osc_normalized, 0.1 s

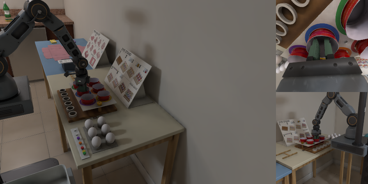R 466 50 85, 0 0 -100, 50 87 0, 16. Base. Camera 220 -1051 705, 44 75 -49, 88 -48 6

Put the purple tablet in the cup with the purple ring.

[0.000, -0.001, 0.062, 0.000, 0.000, 0.000, 0.66, 0.000, 0.000, 0.000]
